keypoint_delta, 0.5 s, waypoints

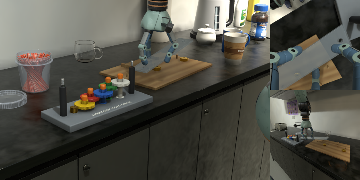R 71 347 1253, -1 100 3, -99 -2 16, 66, tips 0 -38 146, 40 23 146, -33 21 149. Base. Camera 447, 1 34 94, 100 -3 0

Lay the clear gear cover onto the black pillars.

R451426441476501489507497491t500505499i500500500m504495499 B500500500
